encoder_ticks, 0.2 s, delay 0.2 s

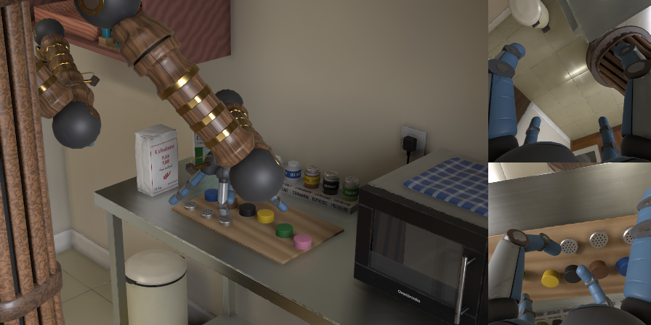R joints 81 43 -114 116 38 -94 21, 485 -254 44, 0 0 -100, 92 38 0, 46, tips 0 -33 163, 143 0 160, 0 33 163, -144 0 159. L joints -77 43 108 133 -43 -110 35, 439 271 163, 0 0 -100, 0 -100 0, 195, tips 0 110 179, 110 0 179, 0 -110 179, -110 0 179. Torso joints 502. Camera -1085 -1247 988, 79 47 -40, 52 -86 0
2965,2533,752,3369,2481,977,2290,46,0,-33,163,143,0,160,0,33,163,-144,0,159,1173,2533,3277,3558,1557,792,2447,195,0,110,179,110,0,179,0,-110,179,-110,0,179,502

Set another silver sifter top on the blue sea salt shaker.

2974,2531,737,3371,2476,981,2294,46,0,-33,163,147,0,157,0,33,163,-147,0,157,1172,2533,3277,3558,1557,793,2447,195,0,110,179,110,0,179,0,-110,179,-110,0,179,502
